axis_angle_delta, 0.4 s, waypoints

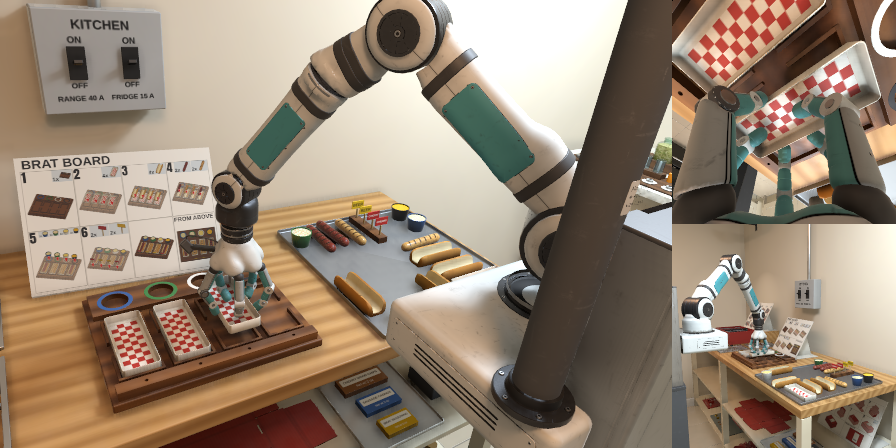R 515 301 75, 0 0 -100, 0 -100 0, 65, tips 0 -44 147, 28 -9 144, 23 32 146, -22 31 146, -28 -9 144. Base. Camera -286 631 688, 74 -51 -44, -53 -84 9

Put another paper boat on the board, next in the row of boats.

position: -0.4 1.0 -1.0; rotation: 0.98 0.15 -0.14 0.3; gripper: 5.0; thumb: 0.0 1.0 -0.3; index: 0.0 0.0 0.0; middle: 0.0 -0.9 -0.2; ring: -0.1 -0.8 -0.1; little: 0.0 0.0 0.0
base: 0.0 0.0 0.0
